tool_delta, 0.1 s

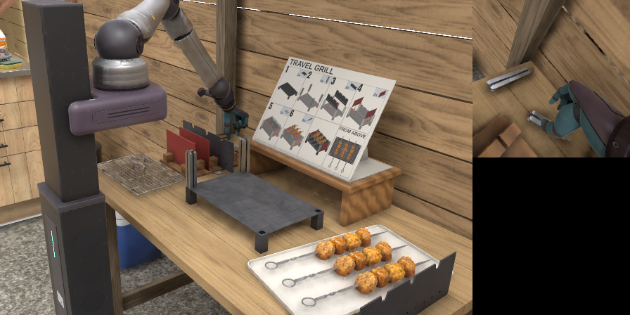R 0 619 1801, 0 100 0, 57 0 82, 23, tips 15 21 124, 15 73 126, 7 44 74, -10 40 66, -22 39 60. Base. Camera 686, 1 37 93, 100 -2 0

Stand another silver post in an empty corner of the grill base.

R501495516500500500499t500500500i500500500m500500500r500500500l500500500
